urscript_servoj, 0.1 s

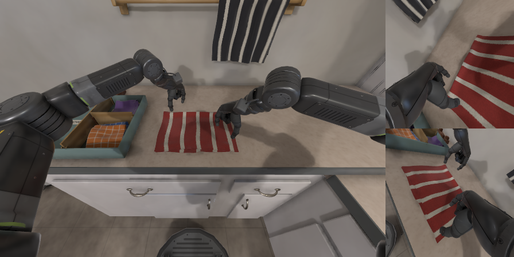R joints 99 52 -83 120 81 -68 39, 433 -119 98, -5 4 -100, 83 55 -2, 43, tips 15 7 124, 15 87 125, 7 43 75, -10 40 66, -22 39 59. L joints 96 28 -83 79 81 -66 19, 597 72 96, -1 1 -100, -83 55 2, 44, tips 15 -7 125, 15 -87 126, 7 -44 75, -10 -40 66, -22 -39 59. Torso joints 300. Base. Head 0 42. Camera 94 0 429, 72 0 -70, 0 -100 0
servoj([1.7297, 0.9040, -1.4432, 2.0903, 1.4178, -1.1858, 0.6773]) # right
rq_move(141) # right
set_thumb([0.015, 0.007, 0.124]) # right
set_index([0.015, 0.087, 0.125]) # right
set_middle([0.007, 0.043, 0.075]) # right
set_ring([-0.010, 0.040, 0.066]) # right
set_little([-0.022, 0.039, 0.059]) # right
servoj([1.6839, 0.4902, -1.4401, 1.3790, 1.4059, -1.1499, 0.3335]) # left
rq_move(139) # left
set_thumb([0.015, -0.007, 0.125]) # left
set_index([0.015, -0.087, 0.126]) # left
set_middle([0.007, -0.044, 0.075]) # left
set_ring([-0.010, -0.040, 0.066]) # left
set_little([-0.022, -0.039, 0.059]) # left
set_torso([0.300])
set_base([0.000, 0.000, 0.0000])
set_head([0.0013, 0.7333])

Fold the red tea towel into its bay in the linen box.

servoj([1.7031, 0.8776, -1.4332, 2.0582, 1.4594, -1.1403, 0.5301]) # right
rq_move(142) # right
set_thumb([0.015, 0.008, 0.124]) # right
set_ring([-0.010, 0.041, 0.066]) # right
set_little([-0.021, 0.039, 0.059]) # right
servoj([1.6603, 0.4486, -1.4145, 1.3036, 1.4563, -1.1220, 0.1437]) # left
set_little([-0.021, -0.039, 0.058]) # left
